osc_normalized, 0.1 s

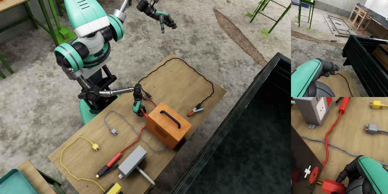R 556 -43 917, 55 28 -79, -10 -92 -39, 8, tips 16 30 124, 16 61 125, 7 45 62, -10 43 55, -22 42 51. L 428 316 1426, 80 -21 -55, -18 -98 12, 96, tips 15 12 123, 21 -106 124, 4 -106 125, -13 -107 122, -28 -104 102. Base. Camera 887 -654 2281, -26 46 -85, 78 61 10

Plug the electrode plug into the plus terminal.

[0.014, -0.024, -0.001, 0.000, 0.000, 0.000, 1.00, 0.000, 0.000, 0.000, 0.000, 0.000, 0.000, 0.000, 0.000, 0.000, 0.000, 0.000, 0.000, 0.000, 0.000, 0.000, 0.000, 0.000, 0.000, 0.000, 0.000, 0.000, -1.00, 0.000, 0.000, 0.000, 0.000, 0.000, 0.000, 0.000, 0.000, 0.000, 0.000, 0.000, 0.000, 0.000, 0.000, 0.000, 0.000, 0.000, 0.000]
